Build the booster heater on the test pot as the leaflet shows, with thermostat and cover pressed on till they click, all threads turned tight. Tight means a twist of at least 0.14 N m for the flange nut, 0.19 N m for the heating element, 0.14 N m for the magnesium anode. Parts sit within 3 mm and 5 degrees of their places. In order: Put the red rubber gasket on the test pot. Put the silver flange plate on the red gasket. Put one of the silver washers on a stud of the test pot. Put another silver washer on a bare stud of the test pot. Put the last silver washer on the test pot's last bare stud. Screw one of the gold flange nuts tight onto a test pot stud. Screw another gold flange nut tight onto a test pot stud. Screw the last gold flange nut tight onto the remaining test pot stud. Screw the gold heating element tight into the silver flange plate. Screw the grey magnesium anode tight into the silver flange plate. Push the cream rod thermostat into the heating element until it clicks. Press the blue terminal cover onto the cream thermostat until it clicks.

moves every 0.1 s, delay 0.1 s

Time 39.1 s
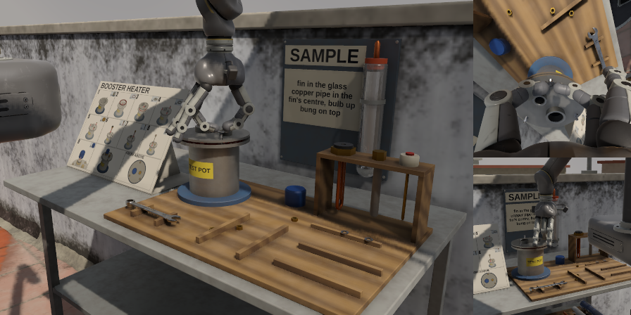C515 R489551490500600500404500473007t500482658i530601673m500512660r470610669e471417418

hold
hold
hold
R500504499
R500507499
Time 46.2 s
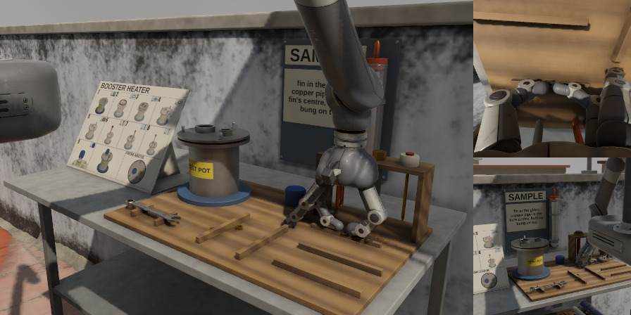C515 R553592446500600500423500563007t500482658i530607671m500512660r470605671e501447405

R487457502500504500500
R479451507500506500500
R474451515500507500500
R471455523499507501500
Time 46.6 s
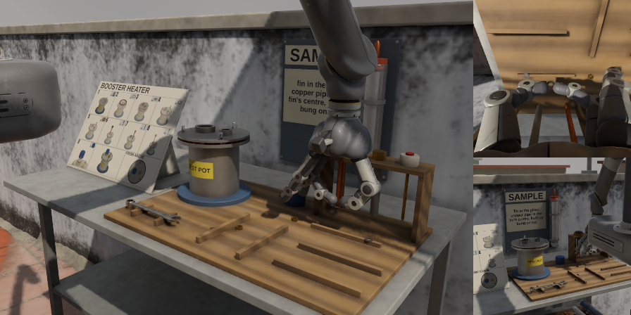C515 R546573447501600501427500569007t500482658i530606672m500512660r470600673e492430404

R469460529499508501500
R468464534500508501500
R467468537500508501500
R467471539499508501500
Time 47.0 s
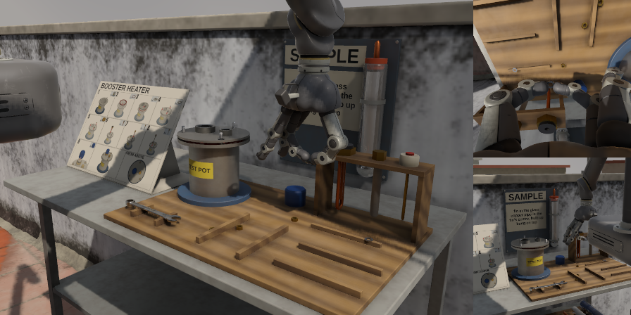C515 R532556461500600501436500577007t500482658i530606672m500512660r470600673e480419409

R468474542499508501500
R468477544500508500500
R469480545500509500500
R468482546500509501500
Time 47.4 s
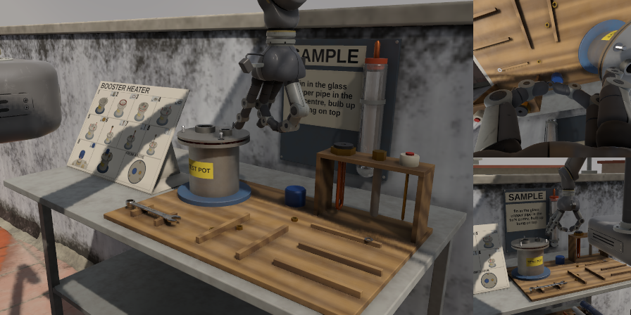C515 R518545480500600500447500585007t500482658i530606672m500512660r470600673e469416418

R469486548500508501500
R471490549500508500500
R472495550500509500500
R474501551501510500500
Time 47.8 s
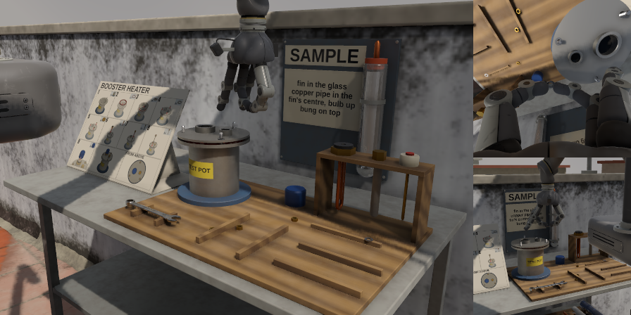C515 R504539501500600500459500591007t500482658i530606672m500512660r470600673e462421429

R481512550501509500500
R488520544500508500500
R496524529500506500500
R501521514501503500500
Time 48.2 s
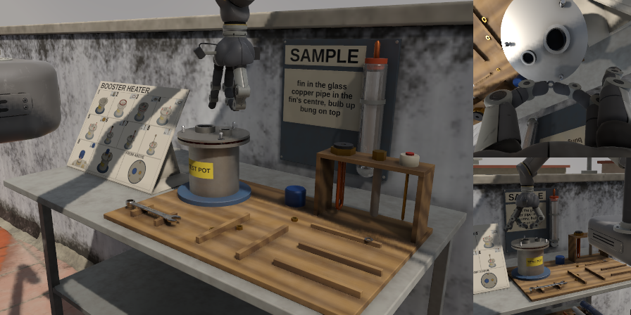C515 R496545522499600499471501596007t500482658i530606672m500512660r470600673e460435442

R503511504
R502503500
R501500500501500500500
hold
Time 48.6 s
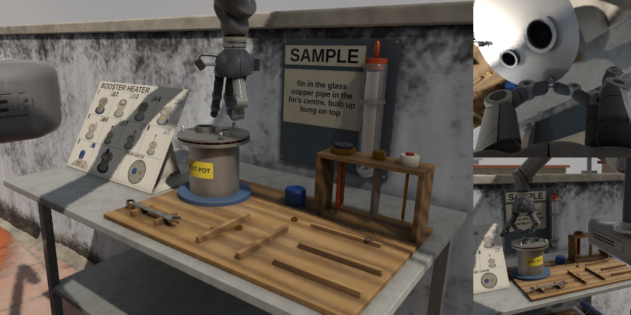C515 R497549524499600500473500596007t500482658i530606672m500512660r470600673e461438443

R500500499
R499503500
R498505501500500499500
R498507501
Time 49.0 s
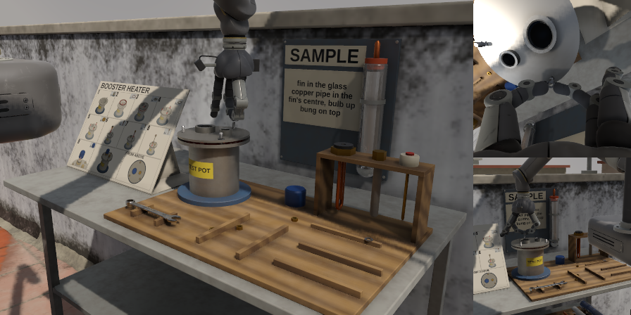C515 R497550524499600500473500596007t500482658i530606672m500512660r470600673e460438443

R500507500
hold
hold
R500503500
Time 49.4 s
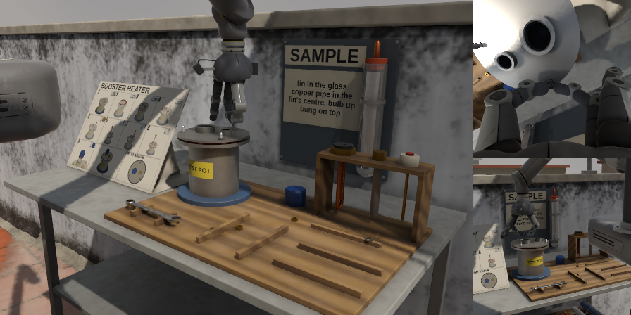C515 R497552524500600500473500596006t500482657i530606672m500512660r470600673e460439444

hold
hold
R501502500
R502501501
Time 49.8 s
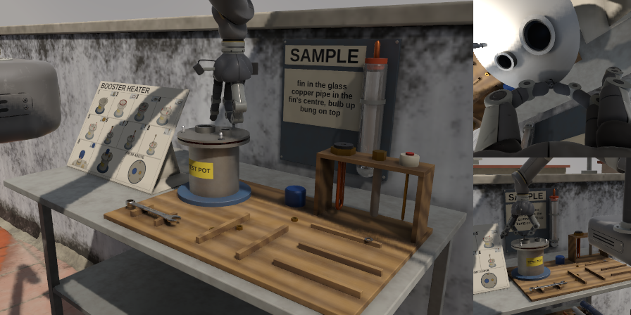C515 R497552524500600500473500596006t500482657i530606672m500512660r470600673e460439444

R501501502
R499501501
R497501500
R497501499
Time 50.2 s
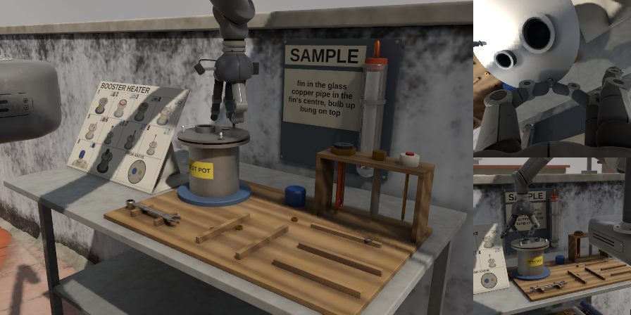C515 R497552525500600500473500596004t500482657i530606672m500510660r470600673e460439444

R497501498
R497501498
R498501497
R499501497
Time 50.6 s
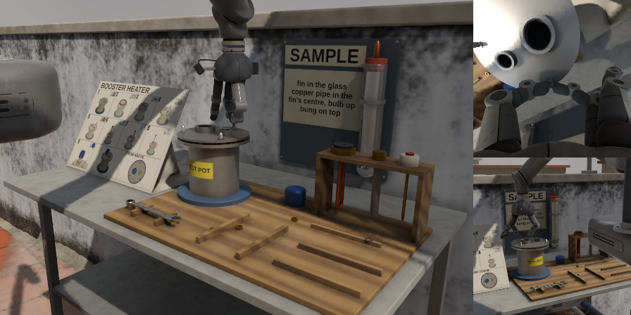C515 R497552524500600500473500596004t500483657i530606672m500511660r470600673e460438443

R500502498
R502502500
R502502501
R502502502
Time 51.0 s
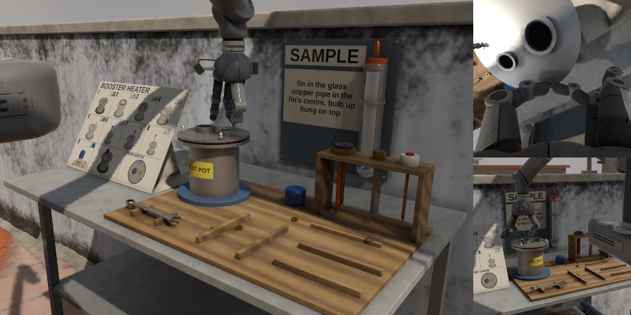C515 R497552524500600500473500596004t500483657i530606672m500511659r470600673e460438443

R500503501
R498503500
hold
hold
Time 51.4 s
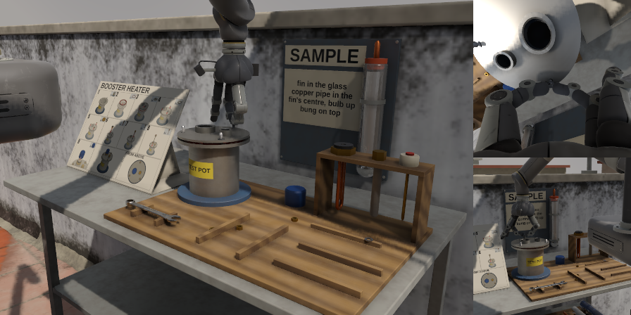C515 R497552524500600500473500596004t500483657i530606672m500511660r470600673e460439444

R499503499
R499506499
R499506500
hold
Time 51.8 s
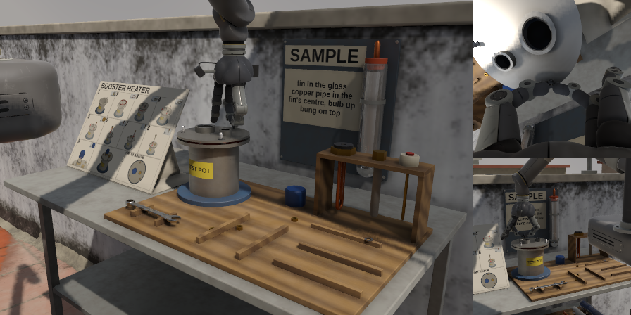C515 R497554524500600500473500596004t500483657i530606672m500511660r470600673e461440444

hold
hold
Rt500501500i500503498m500497499
Rt500500501i500501500m500499500
Rt500498500m500502500
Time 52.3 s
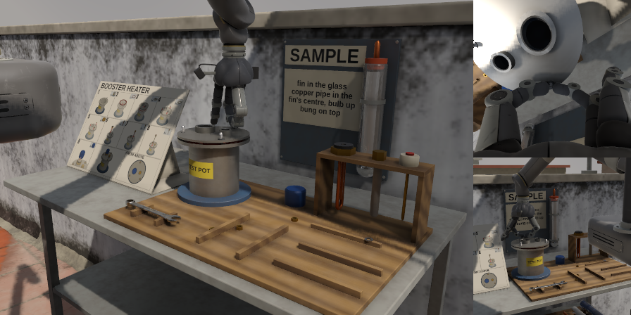C515 R497554524500600500473500596005t500483658i530606672m500511660r470600673e461440444

Rt500497500m500503500
Rt500496500i500499500m500505500
Rt500491501i500505497m500510500r500507496
Rt500493500i500512491m500509500r500513492
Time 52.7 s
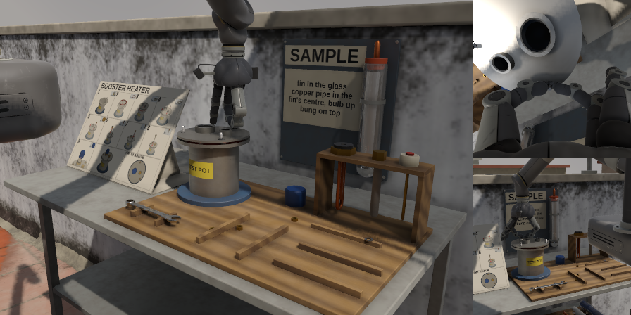C515 R496554524500600500473500596015t500478658i530607671m500516660r470601672e461440444

Rt500497500i500513490r500514491
Ri500506495r500512492
Ri500506495r500508494
Rr500506496
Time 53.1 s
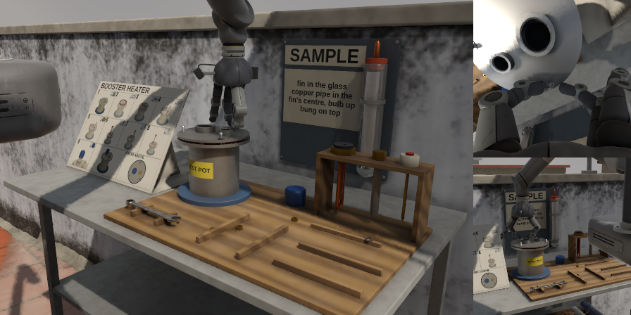C515 R497554524500600500473500596024t500475658i530613666m500522660r470617663e461440444

Ri500513489r500505497
R499493497r500504497
R498480493500499500500i500510492r500504497
R502474480501496500500i500504496
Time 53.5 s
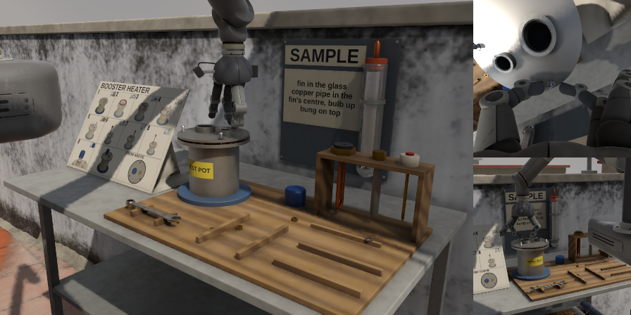C515 R496551523500600500473500596024t500475658i530624658m500523660r470623658e460436442

R511480459500492500500i500501499
R521488446500490500500e508465469
R528493444500491501500
R531497445499491501500
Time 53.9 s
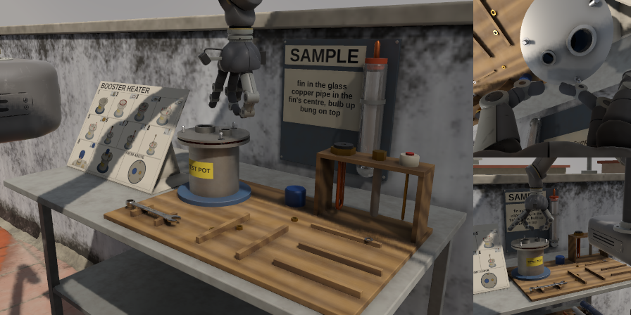C515 R504544502500600501460499592024t500475658i530625657m500523660r470625657e463421429

R533500447499491500500
R536503448499492500500
R536505449499492500500
R537507450499492500500
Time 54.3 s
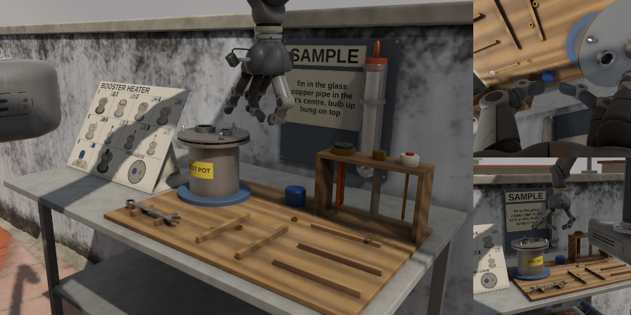C515 R520545479500600501448499585024t500475658i530625657m500523660r470625657e471416416

R538510451500492500500
R539514452500492500500
R539518453499492500500
R539522456499492500500
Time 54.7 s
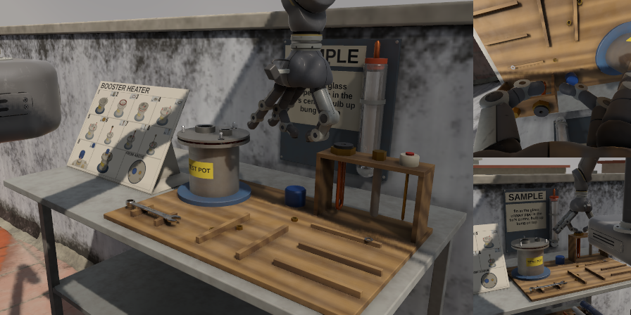C515 R537551457500600500437500578024t500475658i530625657m500523660r470625657e482418406

R539527460500492500500
R537533464500492499500
R536540468500492499500
R531546477500493499500
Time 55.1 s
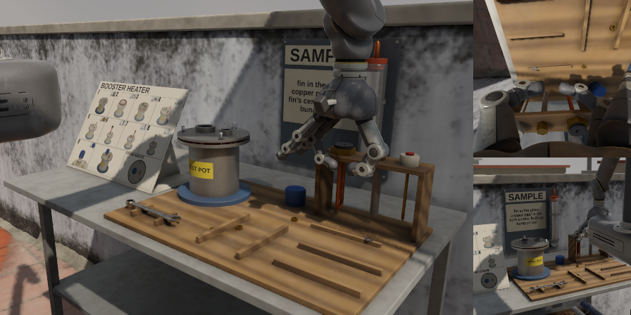C515 R554566441500600500428499569024t500475658i530625657m500523660r470625657e495430398

R526551487500494499500
R518548495500496499500
R511537500500497499500
R505521503
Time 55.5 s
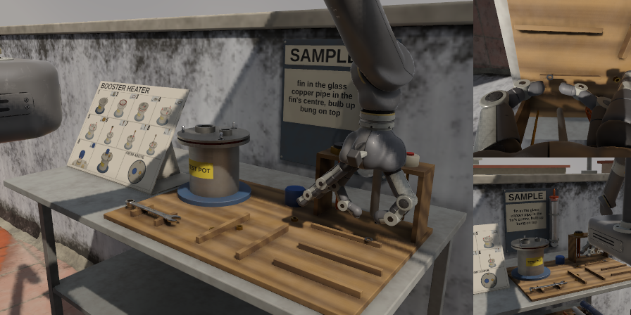C515 R562586437499600500423499564024t500475658i530625657m500523660r470625657e504447398

R501508503
hold
hold
hold
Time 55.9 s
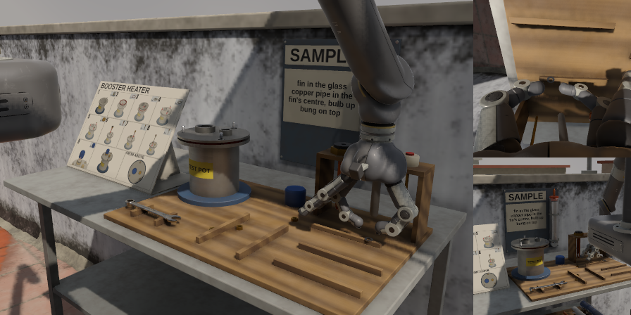C515 R563588438500600500423500564024t500475658i530625657m500523660r470625657e504449399

R500505500
R500511499
R500513499
R500510500
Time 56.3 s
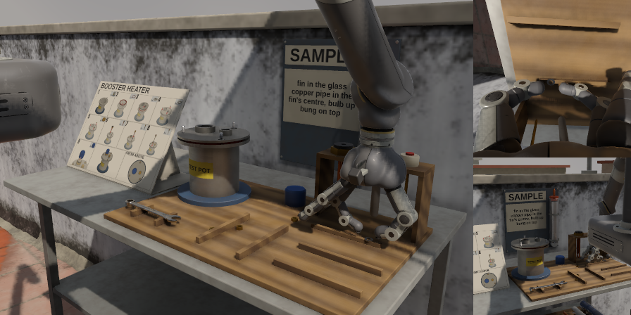C515 R563592438500600500423500564024t500475658i530625657m500523660r470625657e505452399

R500505500
hold
hold
Rt500505500m500495500
hold
